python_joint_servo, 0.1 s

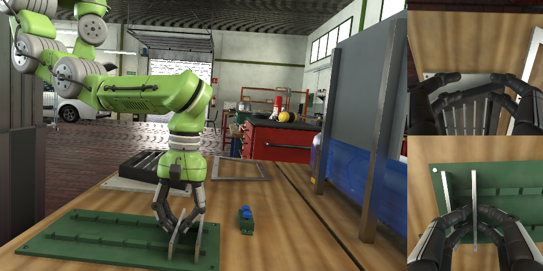R joints 26 23 37 33 142 114 -64, 562 -437 41, 0 0 -100, -100 0 0, 7, tips 19 -11 146, 18 12 146, -18 10 147, -18 -11 146. L joints 27 -14 66 58 124 142 -82, 450 383 101, 0 1 -100, 100 0 0, 46, tips 18 31 131, 18 -31 131, -18 -31 131, -18 31 131. Torso joints 795. Base. Camera 633 -995 288, -6 99 -12, 99 7 8
right.servo_j([0.462, 0.406, 0.638, 0.583, 2.486, 1.988, -1.118])
right.gripper.move(0.007)
right.move_thumb(0.019, -0.011, 0.146)
right.move_index(0.018, 0.012, 0.146)
right.move_middle(-0.018, 0.010, 0.147)
right.move_ring(-0.018, -0.011, 0.146)
left.servo_j([0.465, -0.252, 1.156, 1.020, 2.170, 2.479, -1.433])
left.gripper.move(0.046)
left.move_thumb(0.018, 0.031, 0.131)
left.move_index(0.018, -0.031, 0.131)
left.move_middle(-0.018, -0.031, 0.131)
left.move_ring(-0.018, 0.031, 0.131)
torso.move(0.795)
base.move(0.000, 0.000, 0.000)

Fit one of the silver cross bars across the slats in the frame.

right.gripper.move(0.000)
right.move_thumb(0.019, -0.007, 0.146)
right.move_index(0.018, 0.008, 0.146)
right.move_middle(-0.018, 0.009, 0.146)
right.move_ring(-0.018, -0.006, 0.146)
